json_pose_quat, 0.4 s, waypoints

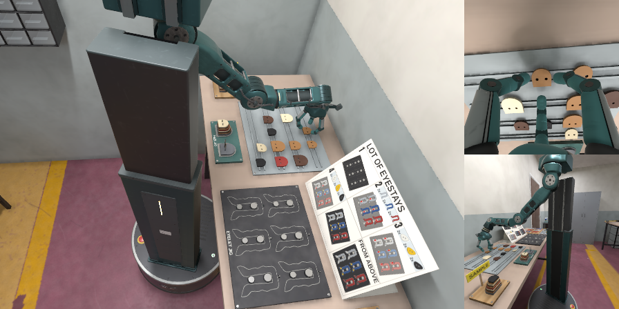R 330 -487 38, 0 1 -100, -96 28 0, 46, tips 0 -31 152, 27 16 152, -27 16 152. Base. Camera -618 -240 979, 60 4 -80, 19 -98 10
{"arm": {"position": [0.330, -0.487, 0.038], "rotation": [0.003, -0.602, 0.799, 0.005], "gripper": 0.046, "thumb": [0.000, -0.031, 0.152], "index": [0.027, 0.016, 0.152], "middle": [-0.027, 0.016, 0.152]}, "base": [0.000, 0.000, 0.000]}

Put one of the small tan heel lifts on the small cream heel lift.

{"arm": {"position": [0.331, -0.490, 0.035], "rotation": [0.001, -0.602, 0.799, 0.000], "index": [0.027, 0.015, 0.152]}}
